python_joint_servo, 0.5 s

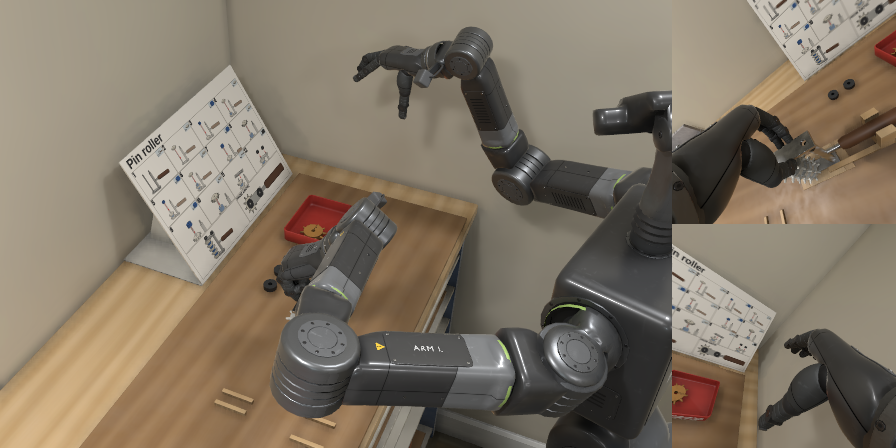R joints 67 13 -17 100 14 -102 19, 598 -183 331, 38 0 -92, 92 0 38, 96, tips 15 -12 123, 21 106 124, 4 106 125, -13 107 122, -28 104 102. L joints 111 50 -106 122 63 -82 91, 463 203 161, 0 0 -100, -96 -28 0, 20, tips 15 -29 124, 24 -64 125, 6 -64 125, -10 -43 56, -22 -42 51. Torso joints 317. Base. Camera -148 914 1100, 47 -61 -64, -78 -62 1
right.servo_j([1.174, 0.227, -0.299, 1.746, 0.252, -1.778, 0.329])
right.gripper.move(0.096)
right.move_thumb(0.015, -0.012, 0.123)
right.move_index(0.021, 0.106, 0.124)
right.move_middle(0.004, 0.106, 0.125)
right.move_ring(-0.013, 0.107, 0.122)
right.move_little(-0.028, 0.104, 0.102)
left.servo_j([1.944, 0.873, -1.848, 2.123, 1.104, -1.428, 1.586])
left.gripper.move(0.020)
left.move_thumb(0.015, -0.029, 0.124)
left.move_index(0.024, -0.064, 0.125)
left.move_middle(0.006, -0.064, 0.125)
left.move_ring(-0.010, -0.043, 0.056)
left.move_little(-0.022, -0.042, 0.051)
torso.move(0.317)
base.move(0.000, 0.000, 0.000)

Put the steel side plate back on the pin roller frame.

left.servo_j([1.938, 0.878, -1.844, 2.119, 1.104, -1.397, 1.534])
left.gripper.move(0.005)
left.move_thumb(0.017, -0.051, 0.117)
left.move_index(0.022, -0.051, 0.121)
left.move_middle(0.005, -0.053, 0.121)
left.move_ring(-0.010, -0.042, 0.056)
left.move_little(-0.021, -0.042, 0.051)
